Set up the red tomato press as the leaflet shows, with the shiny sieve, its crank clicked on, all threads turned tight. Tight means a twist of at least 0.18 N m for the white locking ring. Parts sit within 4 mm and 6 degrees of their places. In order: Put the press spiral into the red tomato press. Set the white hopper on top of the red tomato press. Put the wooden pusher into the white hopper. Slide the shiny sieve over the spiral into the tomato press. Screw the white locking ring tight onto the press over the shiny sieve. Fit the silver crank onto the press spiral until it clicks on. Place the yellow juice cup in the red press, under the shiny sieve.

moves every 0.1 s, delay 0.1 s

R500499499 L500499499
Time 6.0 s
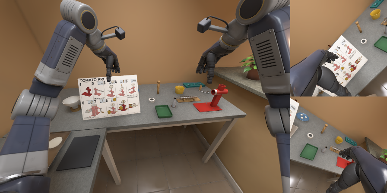C533 R565536349500600500511500599096t515488623i521606624m504606625r487607622l472604602e598546291 L464540363500600500489500401096t515512623i521394624m504394625r487393622l472396602e417546308

Le504504503
Le511510508
Le515514510
Le515512509
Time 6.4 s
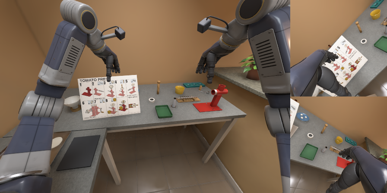C533 R565536349500600500511500599096t515488623i521606624m504606625r487607622l472604602e598545291 L464540363500600500489500401096t515512623i521394624m504394625r487393622l472396602e421550310

R500500498
hold
hold
hold
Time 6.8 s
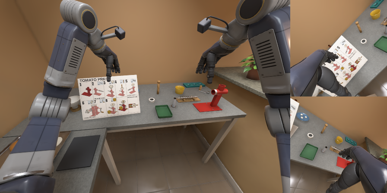C533 R565536349500600500511500599096t515488623i521606624m504606625r487607622l472604602e598546291 L464540363500600500489500401096t515512623i521394624m504394625r487393622l472396602e423551312

hold
hold
B504496500
B510490499
L502500500 B518483499
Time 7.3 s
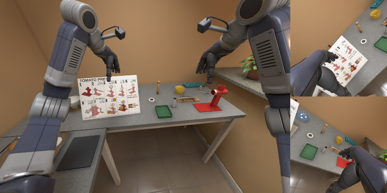C532 R566535349500600500511500599096t515488623i521606624m504606625r487607622l472604602e598546291 L464540363500600500489500401096t515512623i521394624m504394625r487393622l472396602e423551312

B525477498
B532471498
B537466497
B542461497
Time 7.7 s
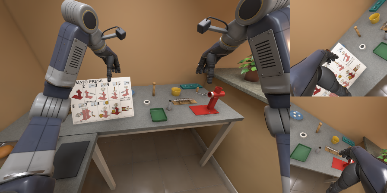C533 R566536349500600500511500599096t515488623i521606624m504606625r487607622l472604602e596546289 L464540363500600500489500401096t515512623i521394624m504394625r487393622l472396602e421551310

B546458497
B548456497
B549454496
B549454496
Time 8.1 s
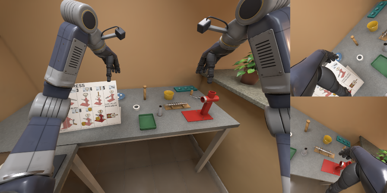C533 R565536349500600500511500599096t515488623i521606624m504606625r487607622l472604602e598546291 L464540363500600500489500401096t515512623i521394624m504394625r487393622l472396602e423551311

B549455496
B547457496
B544459497
B539463498
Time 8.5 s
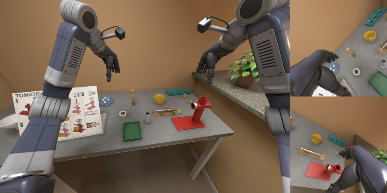C533 R565536348500600500511500599096t515488623i521606624m504606625r487607622l472604602e598546290 L464540363500600500489500401096t515512623i521394624m504394625r487393622l472396602e423551311

B534469498
B528474498
B522480498
B514487499
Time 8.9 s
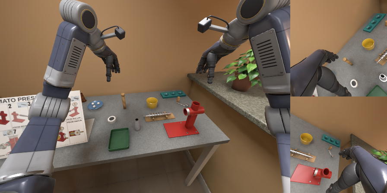C533 R565536348500600500511500599096t515488623i521606624m504606625r487607622l472604602e597545290 L463540362500600500489500401096t515512623i521394624m504394625r487393622l472396602e422551311

B507494499
hold
hold
hold
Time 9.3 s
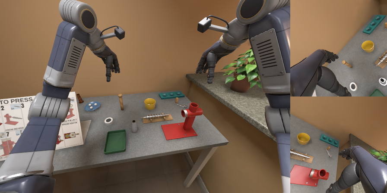C533 R565535348500600500511500599096t515488623i521606624m504606625r487607622l472604602e598545291 L464540363500600500489500401096t515512623i521394624m504394625r487393622l472396602e423551311

hold
hold
hold
hold
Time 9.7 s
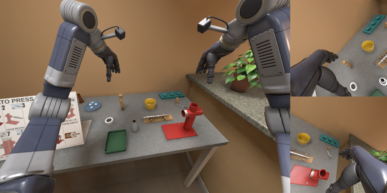C533 R565536349500600500511500599096t515488623i521606624m504606625r487607622l472604602e598546291 L464540363500600500489500401096t515512623i521394624m504394625r487393622l472396602e423551311

hold
R492515504502499499500t500505501i500495501m500494500r500494500l500496502e507506497
R484532511503497498500t500512501i500488501m500488500r500488500l500491505e514509492
R479542514503496498500t500512501i500487501m500488500r500488500e515511491
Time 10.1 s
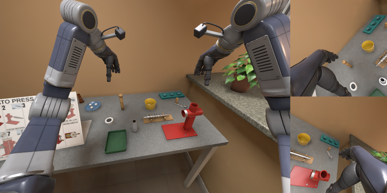C533 R562543351502600502509498600091t515494624i521599626m504600625r488600622l472600605e601548289 L464540363500600500489500401096t515512623i521394624m504394625r487393622l472396602e423551312

R477546514504495499500t500513500i500489500m500488500r500488500l501494503e508519498
R476547514504495499500t500512500i500489500m500488500r500488500l501491503e502527504
R476547515504495498500t500512500i500489500m500488500r500488500l501490502e496530508
R475546515505496498500t500511500i500489500m500489500r500489500l500492501e496530507
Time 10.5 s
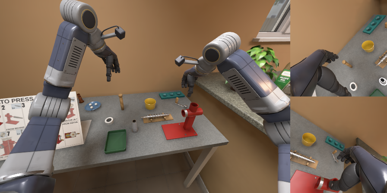C533 R552562358504600507501493600060t515509624i521584626m504585625r488584622l473588609e603557290 L464540363500600500489500401096t515512623i521394624m504394625r487393622l472396602e423551312

R476547515505496498500t500510500i500496500m500498500r500496500l500494500e495529507
R476547515505495498500t500501500i500498500m500497500r500498500e489533508
R477547515504495498500t500505499i500495499m500497499r500498500l500496500e488534507
R477546515504495498500t501518496i500487498m500492498r500498500e490528504
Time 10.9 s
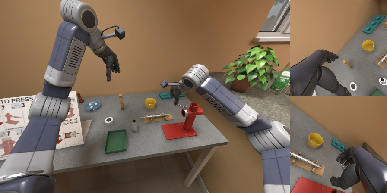C533 R542583366507599514494486599047t515517624i521578625m504579625r488579622l473582609e599570293 L464540363500600500489500401096t515512623i521394624m504394625r487393622l472396602e423551311

R477546515505496498500t500503500i500498500m500499500
R476546515505496498500t500494501i500504501m500501501l500499500
R478545514504496498500i500507501
R484541512503497498500e490519501
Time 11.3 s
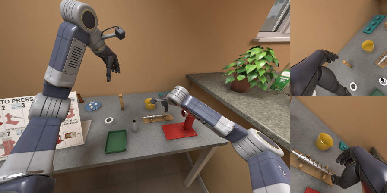C533 R532604373509597520487481597043t515518624i521576626m504577625r488578622l473580609e594582294 L464540363500600500489500401096t515512623i521394624m504394625r487393622l472396602e423551311

R491533509503498499500e494514499
R497518504
hold
R501499499
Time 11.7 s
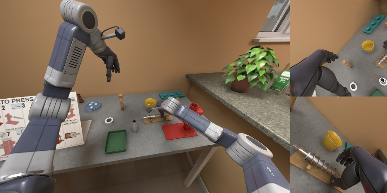C533 R529613376510597523485479597046t515516624i521577625m504577625r488578622l473580609e592586294 L464540363500600500489500401096t515512623i521394624m504394625r487393622l472396602e423551311

hold
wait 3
R501498498
hold
hold
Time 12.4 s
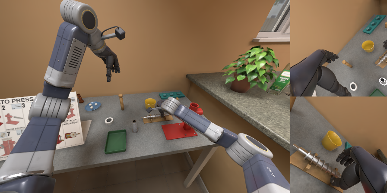C533 R530613376509597523486478597046t515516624i521577625m504577625r488578622l473580609e592586294 L464540363500600500489500401096t515512623i521394624m504394625r487393622l472396602e423551311

hold
R501509502
R502519505
R502522505
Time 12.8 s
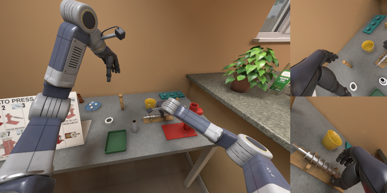C533 R530618377510597523486479597046t515516624i521577625m504577625r488578622l473580609e592588293 L464540363500600500489500401096t515512623i521394624m504394625r487393622l472396602e423551311

R502518504
R501511501
hold
hold
